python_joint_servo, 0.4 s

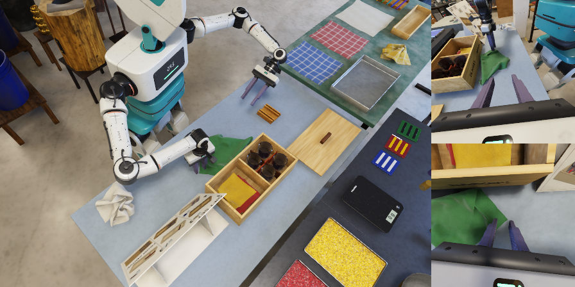R joints 73 44 -88 113 -105 86 93, 403 -171 20, 0 0 -100, -41 -91 0, 33. L joints 79 66 -89 87 142 -77 -93, 429 223 148, -17 -80 -57, -98 21 0, 50. Torso joints 369. Base. Camera 757 -686 1211, -26 48 -84, 85 53 4
right.servo_j([1.272, 0.769, -1.528, 1.964, -1.833, 1.503, 1.620])
right.gripper.move(0.033)
left.servo_j([1.378, 1.159, -1.553, 1.519, 2.479, -1.350, -1.618])
left.gripper.move(0.050)
torso.move(0.369)
base.move(0.000, 0.000, 0.000)

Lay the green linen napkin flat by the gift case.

right.servo_j([1.269, 0.770, -1.530, 1.962, -1.838, 1.499, 1.617])
left.servo_j([1.379, 1.158, -1.554, 1.520, 2.478, -1.350, -1.617])
